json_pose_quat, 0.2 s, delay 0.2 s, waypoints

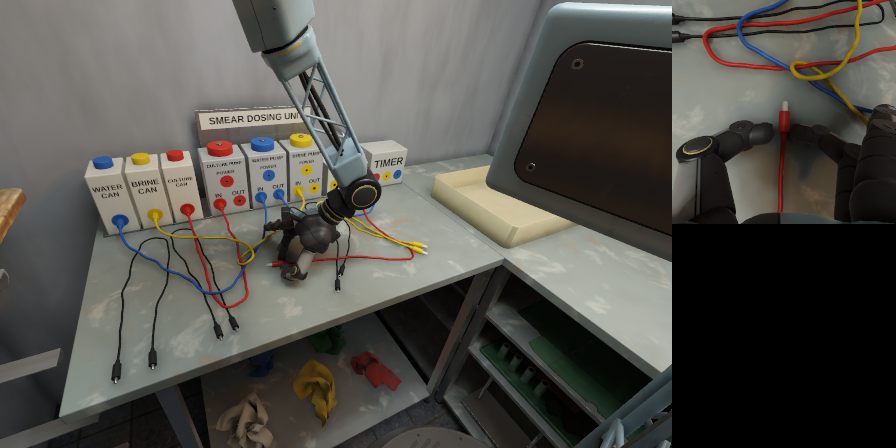R 616 74 807, 36 49 -79, 88 -46 12, 18, tips 0 -24 154, 30 117 164, 0 17 160, -30 124 157. Camera 119 391 1332, 59 -58 -56, -67 -74 7
{"arm": {"position": [0.616, 0.074, 0.807], "rotation": [0.119, -0.799, -0.508, -0.300], "gripper": 0.018, "thumb": [0.000, -0.024, 0.154], "index": [0.030, 0.117, 0.164], "middle": [0.000, 0.017, 0.160], "ring": [-0.030, 0.124, 0.157]}}

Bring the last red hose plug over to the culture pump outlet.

{"arm": {"position": [0.616, 0.071, 0.808], "rotation": [0.114, -0.796, -0.510, -0.303], "thumb": [0.000, -0.024, 0.157], "index": [0.030, 0.119, 0.163], "middle": [0.000, 0.018, 0.160], "ring": [-0.030, 0.123, 0.158]}}
